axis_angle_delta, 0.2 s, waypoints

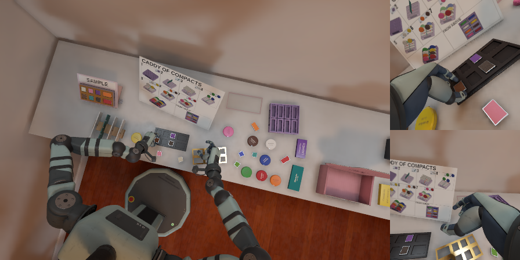R 507 -94 235, 10 66 -75, 99 -16 -1, 28, tips 13 11 104, 13 68 105, 5 36 63, -8 34 55. L 427 141 25, 9 -25 -96, -96 -29 -1, 17, tips 12 -19 104, 12 -60 105, 5 -37 56, -9 -36 50. Base. Camera 450 -89 1239, 10 7 -99, 50 -86 -1

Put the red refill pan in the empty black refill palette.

right position: 0.0 0.1 0.0; rotation: -0.37 -0.36 0.86 0.9; gripper: 2.8; thumb: 0.0 0.0 0.0; index: 0.0 0.0 0.0; middle: 0.0 0.0 0.0; ring: 0.0 0.0 0.0
left position: 0.0 0.0 0.0; rotation: -0.24 -0.56 0.80 0.8; gripper: 1.8; thumb: 0.0 0.0 0.0; index: 0.0 0.0 0.0; middle: 0.0 0.1 0.6; ring: 0.0 0.2 0.4
base: 0.0 0.1 0.0
